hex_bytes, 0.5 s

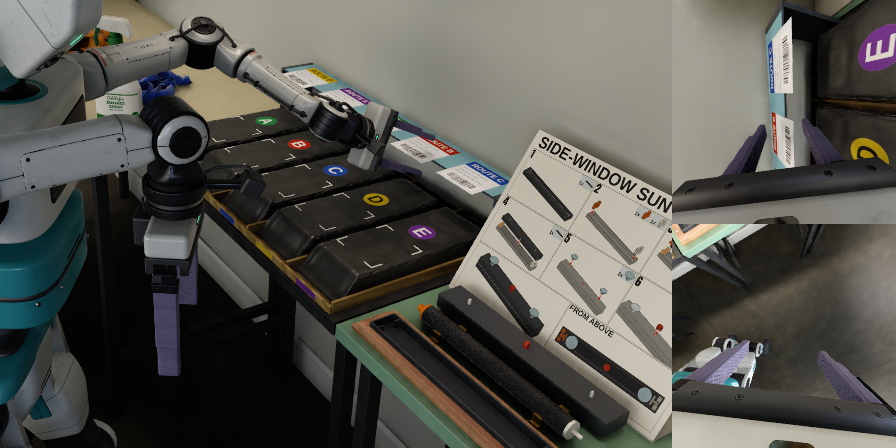R -145 629 821, 0 100 0, 0 0 -100, 128. L 231 747 1615, 78 43 46, -29 90 -34, 66. Base. Camera 1780, 3 50 87, 100 -7 0

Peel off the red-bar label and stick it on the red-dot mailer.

800800800800800800000800800800800800800CBA800800800
